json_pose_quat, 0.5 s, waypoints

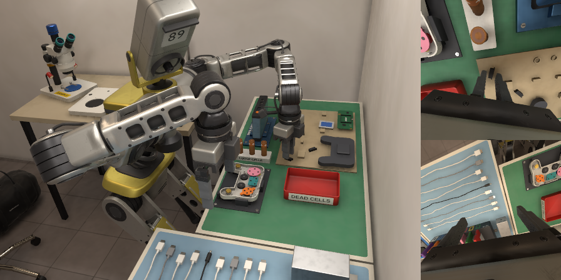R 354 -317 247, 0 0 -100, 0 100 0, 110. L 400 120 34, 0 0 -100, 27 96 0, 20. Base. Camera 607 -848 738, -37 75 -54, 92 39 -9
{"right": {"position": [0.354, -0.317, 0.247], "rotation": [0.000, 0.000, -1.000, 0.000], "gripper": 0.110}, "left": {"position": [0.400, 0.120, 0.034], "rotation": [0.000, 0.139, 0.990, 0.002], "gripper": 0.020}, "base": [0.000, 0.000, 0.000]}

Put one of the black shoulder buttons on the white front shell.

{"right": {"position": [0.354, -0.318, 0.247]}, "left": {"position": [0.400, 0.120, 0.024], "rotation": [0.000, 0.136, 0.991, 0.002]}}
